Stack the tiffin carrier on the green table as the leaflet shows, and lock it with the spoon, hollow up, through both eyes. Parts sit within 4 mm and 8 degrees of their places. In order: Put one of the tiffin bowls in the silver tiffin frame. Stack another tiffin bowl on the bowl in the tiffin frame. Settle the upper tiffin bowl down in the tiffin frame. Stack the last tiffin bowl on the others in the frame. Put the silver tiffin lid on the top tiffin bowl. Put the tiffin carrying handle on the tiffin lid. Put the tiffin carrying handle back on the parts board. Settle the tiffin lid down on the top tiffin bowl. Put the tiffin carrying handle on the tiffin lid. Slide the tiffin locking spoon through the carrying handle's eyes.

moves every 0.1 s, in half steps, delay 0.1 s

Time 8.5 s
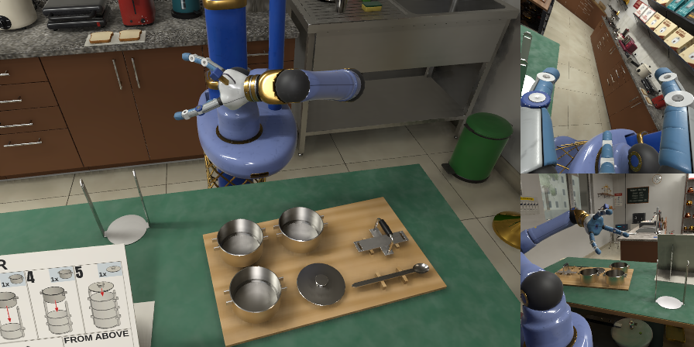C542 R461615457409525534530481593142t500418647i571541647m429541647e563633494

hold
B495501500
B484504500
B473508501
B466510501
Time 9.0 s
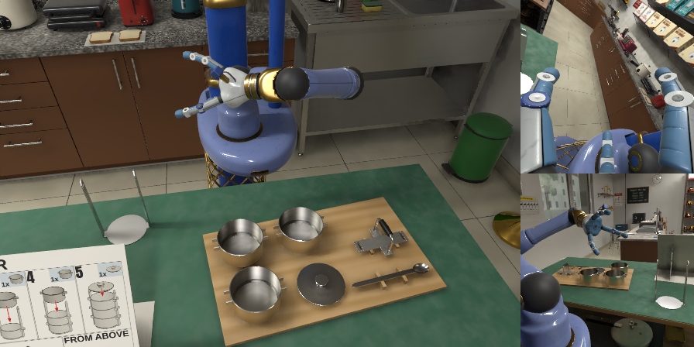C542 R461615463409525534530481593142t500418647i571541647m429541647e564633501

B467510501
B475507501
hold
hold
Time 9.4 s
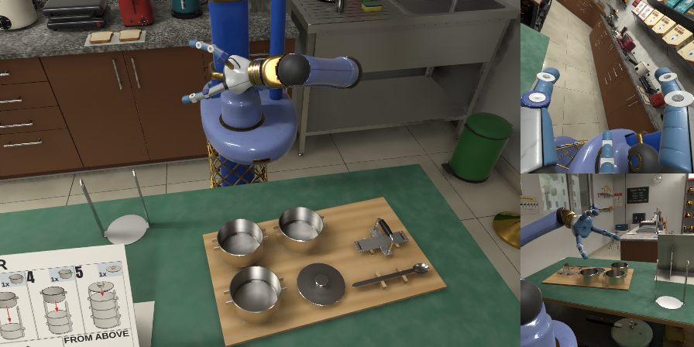C542 R463615475409525534530481594142t500418647i571541647m429541647e565633512

hold
hold
hold
hold
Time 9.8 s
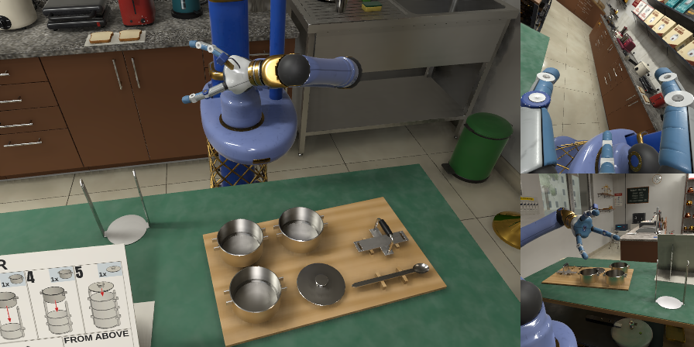C542 R463615474409525534530481594142t500418647i571541647m429541647e565633512

hold
hold
R499498498
R503492492507496501500
R508480479520488502500
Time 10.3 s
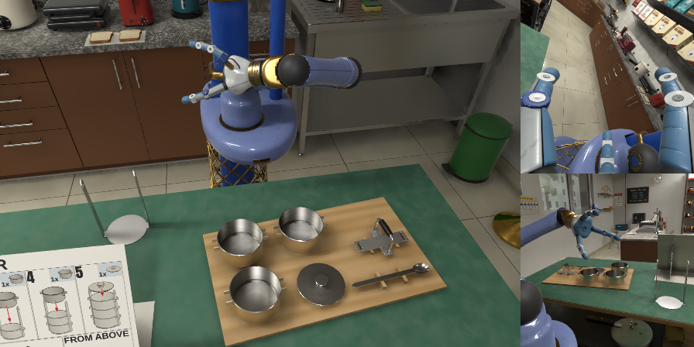C542 R463614474409524534530481593142t500418647i571541647m429541647e565633512

R515466463534478503500e500472522
R520458444545470505500e498458527
R523458427555466502500e495452524
R521472413566464498500e488446512
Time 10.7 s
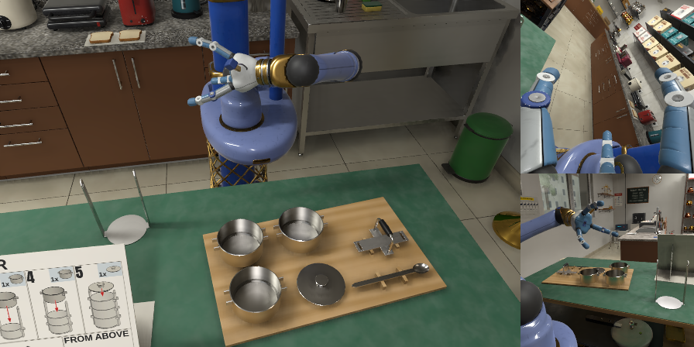C542 R466606464404514523514455588142t500418647i571541647m429541647e564625516

R514496405572464491500e478436500
R503522401575466481500e466424486
R497544401577466471500e453416477
R496558404578462464500e440412471
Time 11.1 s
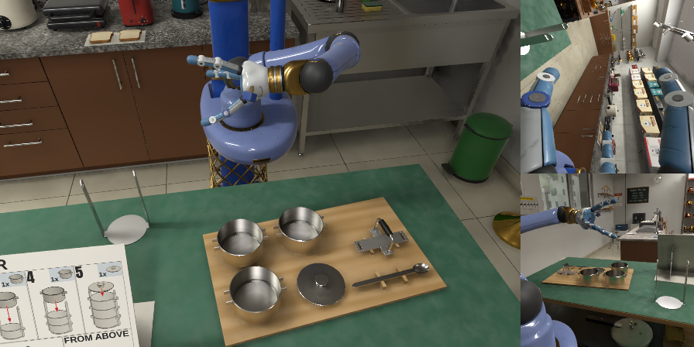C542 R468608442402517506489415551142t500418647i571541647m429541647e557609513

R504560407574456460500e427408470
R516552410571448457500e414404476
R529534416565440455500e402404483
R544512420559430455500e390406493
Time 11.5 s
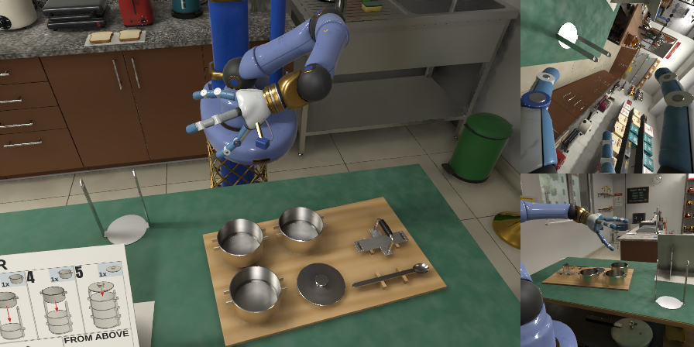C542 R471620421411545491455411490142t500418647i571541647m429541647e539590507

R550488429552418458500e382412503
R547470443545412463500e381424512
R539468459539410470500e388440513
R529478470534410479500e402456514
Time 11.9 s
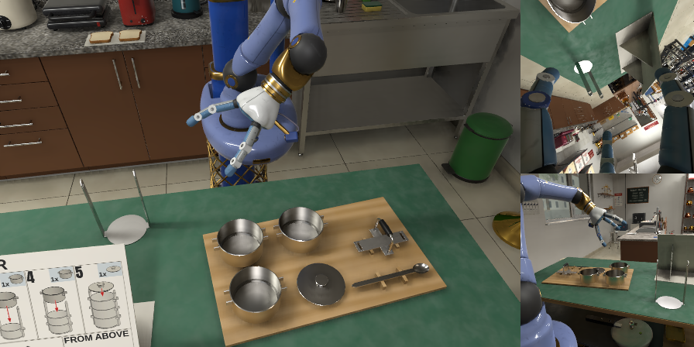C542 R482618406441575469460440431142t500418647i571541647m429541647e515574507

R518492481529414487500e419470513
R515502489525416493500e431476512
R513506495520418496500e440482513
R514504498514422498500e447486514
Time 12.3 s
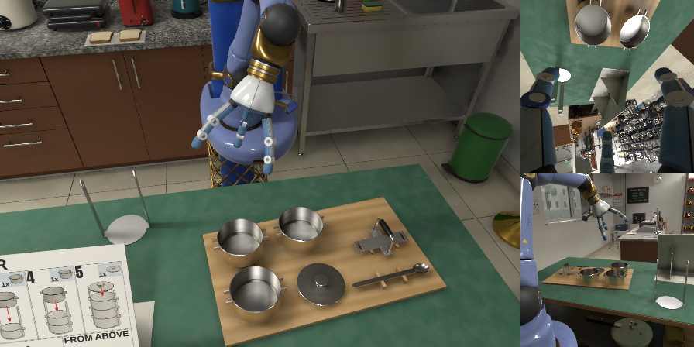C542 R487617402470586459510460409142t500418647i571541647m429541647e500569509

R515496500508426503500e454488515
R516488502502430506500e462488518
R517482504496436506500e467490520
R517478504494442507500e473492523
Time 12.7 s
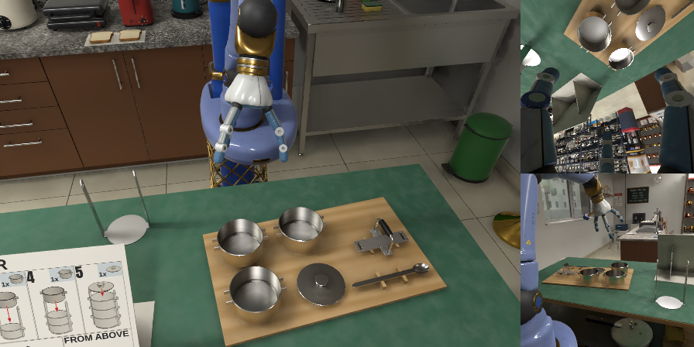C542 R491616402491588452558466426142t500418647i571541647m429541647e492567513

R518476506493448509500e478494520
R518476506491454510500e484494520
R516478506491460510500e488494518
R510480504491468510500e489496515
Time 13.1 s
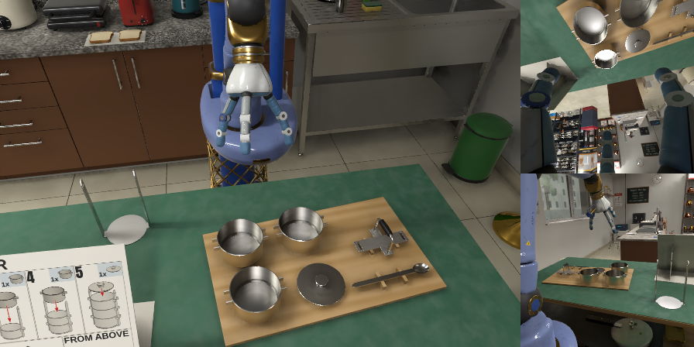C542 R495611403504584447584468455142t500418647i571541647m429541647e488565518

R508484503492476508500
R508488503495484504500
R505492502497490503500
hold
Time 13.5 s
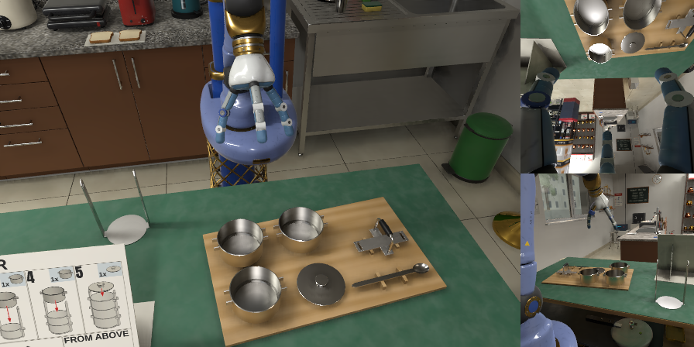C542 R497608404508582444591471471142t500418647i571541647m429541647e487565520

hold
R499518492502498499500t500502500i499499500m501499500
R498538479t500505500i496498500m504498500
R498558464503498501500
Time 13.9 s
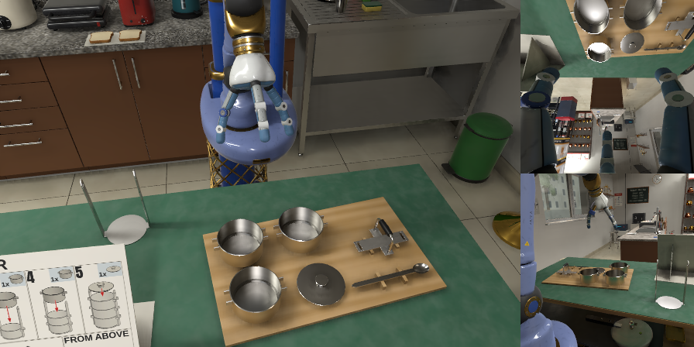C542 R497610402509582444592472473142t500419647i570540647m430540647e487566517

R497574458504496500500t500504500i496498500m504498500
R497584453504496500500t500503501i496498501m504498501
R496586450504496500500t500514503i481489504m519489504
R498586449504496500500t500501501i498498501m502499501
